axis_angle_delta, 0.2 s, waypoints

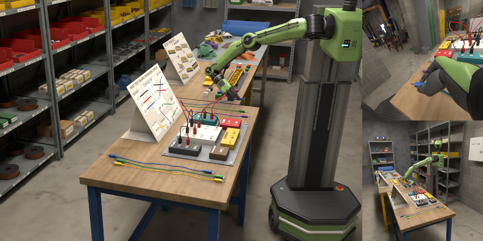R -43 -505 869, 10 71 -69, 99 -8 7, 1, tips 15 36 124, 16 59 126, 7 45 63, -10 43 56. Base. Camera 2155 -878 1676, -92 2 -40, 2 100 1

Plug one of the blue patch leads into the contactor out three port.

position: 0.1 0.3 0.4; rotation: -0.07 -0.32 0.94 2.3; gripper: 0.0; thumb: 0.1 1.1 -0.3; index: 0.1 -1.2 -0.4; middle: 0.0 0.0 0.0; ring: 0.0 -0.1 0.0
base: 0.0 0.0 0.0
